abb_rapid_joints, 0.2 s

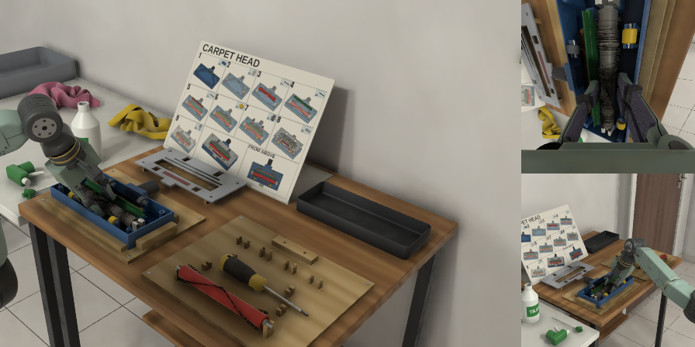R joints -103 86 76 126 95 80 68, 619 256 44, 44 0 -90, -90 0 -44, 31. Torso joints 602. Base. Camera 20 -667 706, 68 55 -48, 65 -76 4
MoveAbsJ [-103.4,85.8,75.7,126.0,94.9,80.0,67.6], vmax, fine, tool0;
g_MoveTo 30.9;
Set_torso [602.5];
Set_base [0.0,0.0,0.0];

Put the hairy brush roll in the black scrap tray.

MoveAbsJ [-103.2,86.1,75.3,125.7,94.4,80.1,67.7], vmax, fine, tool0;
g_MoveTo 21.1;
